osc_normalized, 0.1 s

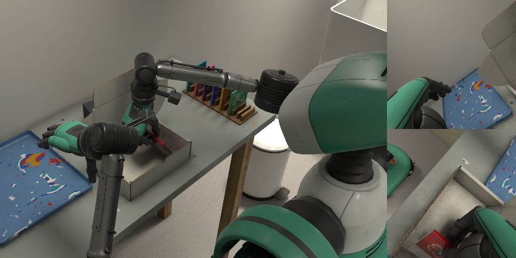R 564 -51 940, 1 -56 -83, 0 83 -56, 2, tips 15 38 125, 21 55 125, 5 54 125, -12 53 121, -27 51 109. L 525 224 1067, 26 0 -96, -96 0 -26, 96, tips 15 12 123, 21 -106 124, 4 -106 125, -13 -107 122, -28 -104 102. Base. Camera -78 606 1732, 47 -61 -63, -74 -66 8

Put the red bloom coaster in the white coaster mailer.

[0.003, -0.001, -0.029, 0.000, 0.000, 0.000, 1.00, 0.000, 0.000, 0.000, 0.000, 0.000, 0.000, 0.000, 0.000, 0.000, 0.000, 0.000, 0.000, 0.000, 0.000, 0.000, 0.000, 0.000, 0.000, 0.000, 0.000, 0.000, -1.00, 0.000, 0.000, 0.000, 0.000, 0.000, 0.000, 0.000, 0.000, 0.000, 0.000, 0.000, 0.000, 0.000, 0.000, 0.000, 0.000, 0.000, 0.000]
